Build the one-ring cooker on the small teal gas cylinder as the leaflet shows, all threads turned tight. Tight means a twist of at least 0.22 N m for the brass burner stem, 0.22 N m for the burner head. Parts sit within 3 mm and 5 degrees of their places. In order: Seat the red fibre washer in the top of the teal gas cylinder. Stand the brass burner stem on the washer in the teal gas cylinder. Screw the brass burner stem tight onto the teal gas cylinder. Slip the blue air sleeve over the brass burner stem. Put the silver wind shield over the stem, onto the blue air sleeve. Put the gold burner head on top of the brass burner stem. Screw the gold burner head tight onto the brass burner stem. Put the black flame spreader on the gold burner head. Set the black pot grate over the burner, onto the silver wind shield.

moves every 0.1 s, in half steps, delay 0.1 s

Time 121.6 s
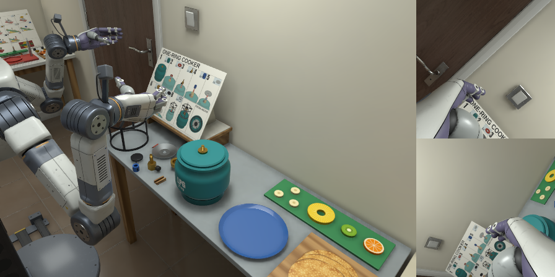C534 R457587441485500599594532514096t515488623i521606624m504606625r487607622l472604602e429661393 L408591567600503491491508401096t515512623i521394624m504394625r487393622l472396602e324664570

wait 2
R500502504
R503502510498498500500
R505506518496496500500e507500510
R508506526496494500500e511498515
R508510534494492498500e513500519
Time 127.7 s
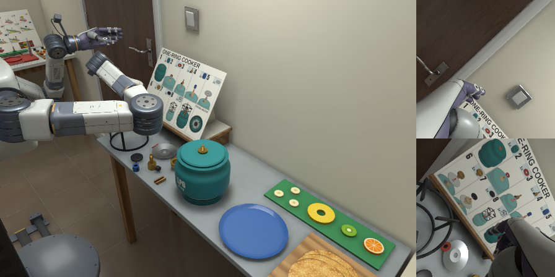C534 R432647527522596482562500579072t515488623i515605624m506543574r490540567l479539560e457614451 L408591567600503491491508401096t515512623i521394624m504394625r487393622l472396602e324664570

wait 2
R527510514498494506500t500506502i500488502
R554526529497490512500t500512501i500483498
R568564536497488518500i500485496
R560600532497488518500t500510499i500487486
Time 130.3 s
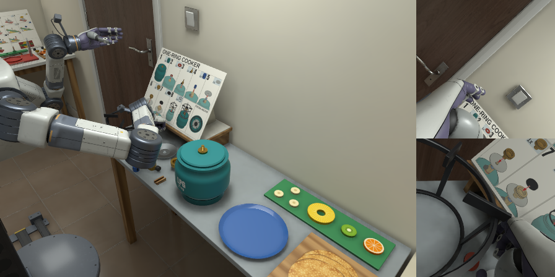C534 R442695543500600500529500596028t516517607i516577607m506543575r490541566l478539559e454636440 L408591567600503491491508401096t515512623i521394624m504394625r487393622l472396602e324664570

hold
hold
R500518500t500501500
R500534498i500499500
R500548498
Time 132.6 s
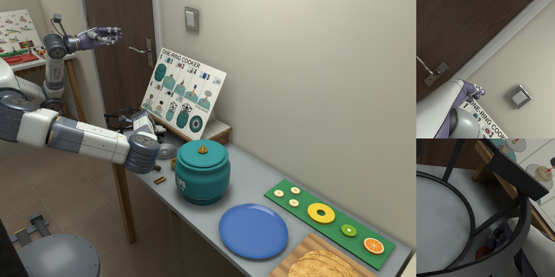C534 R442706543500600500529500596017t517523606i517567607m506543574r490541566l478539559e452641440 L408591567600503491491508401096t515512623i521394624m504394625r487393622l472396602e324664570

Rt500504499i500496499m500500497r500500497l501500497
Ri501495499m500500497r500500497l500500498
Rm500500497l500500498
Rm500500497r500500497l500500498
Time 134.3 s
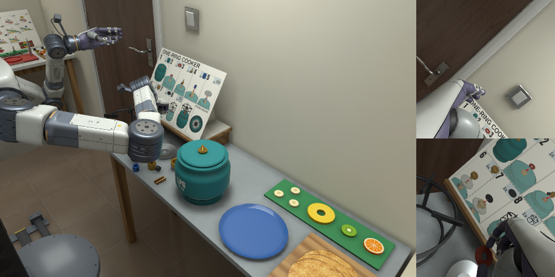C534 R449665534500600500534500594017t517524607i517568608m506544565r490542558l478541553e459622429 L408591567600503491491508401096t515512623i521394624m504394625r487393622l472396602e324664570

R559406418498522500500
R567416410498524500500
R570428406498526502500
R574440399500526502500
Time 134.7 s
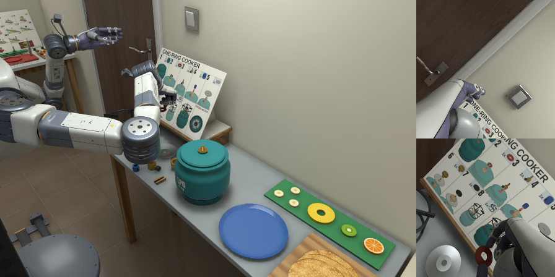C534 R460647519500600500546500589017t517524607i517568608m506544565r490542558l478541553e459613416 L408591567600503491491508401096t515512623i521394624m504394625r487393622l472396602e324664570

R578450395500528500500
R580464391500530500500
R582474391498532500500
R581486389500532500500
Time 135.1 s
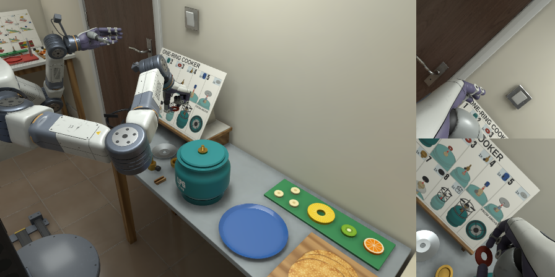C534 R474637500500600500561500579016t517524607i517568608m506544565r490542558l478541553e455609400 L408591567600503491491508401096t515512623i521394624m504394625r487393622l472396602e324664570

R581498389500532500500
R581514389500534500500
R578526395498534500500
R569542408498532498500
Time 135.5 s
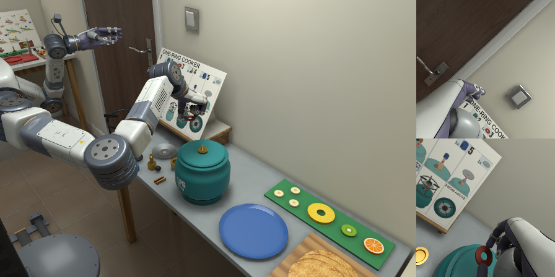C534 R490636479499600501576500564016t517524607i517568608m506544565r490542558l478541553e448608386 L408591567600503491491508401096t515512623i521394624m504394625r487393622l472396602e324664570

R557554422498528498500
R539562448500520498500
R522560469500514500500
R509542487
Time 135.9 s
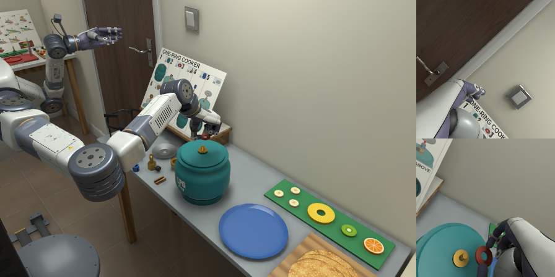C534 R501645464500600500587500549016t517524607i517568608m506544565r490542558l478541553e443608378 L408591567600503491491508401096t515512623i521394624m504394625r487393622l472396602e324664570

hold
hold
hold
R491504517502500496500
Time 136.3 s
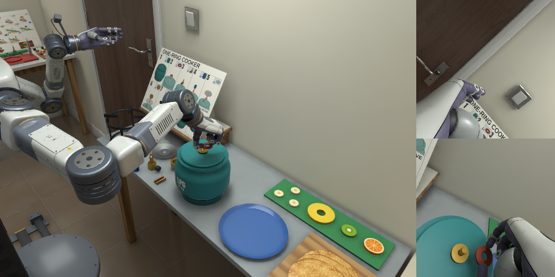C534 R502650463500600500588500547016t517524607i517568608m506544565r490542558l478541553e442609377 L408591567600503491491508401096t515512623i521394624m504394625r487393622l472396602e324664570

R482510533502500494500
R478526539502500494500
R484538529502500496500
R491544515
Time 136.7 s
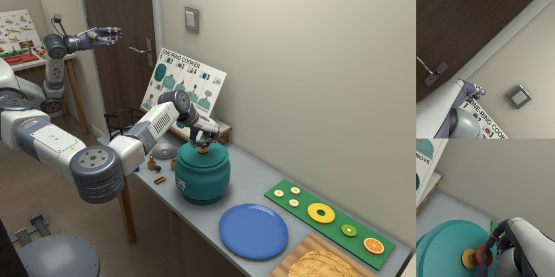C534 R500653468503600501588497547016t517524607i517568608m506544565r490542558l478541553e443610379 L408591567600503491491508401096t515512623i521394624m504394625r487393622l472396602e324664570

R496538504
R500526502t501502499
Rt500503499i500497499
Rt500503500i500497500
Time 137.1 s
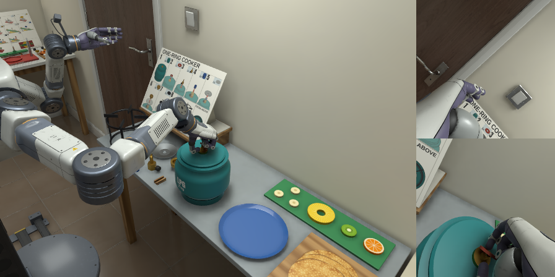C534 R499659469503600502588496547012t517527605i518563606m506544565r490542558l478541553e443611379 L408591567600503491491508401096t515512623i521394624m504394625r487393622l472396602e324664570

hold
Rt500502500i500497500
Rt501502500i501496500
R500500500
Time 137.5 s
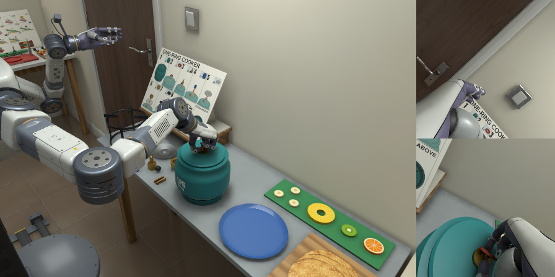C534 R499659469503600502588496547008t517530605i518562607m506545565r490542558l478541553e444611380 L408591567600503491491508401096t515512623i521394624m504394625r487393622l472396602e324664570

hold
Ri500497499
hold
hold
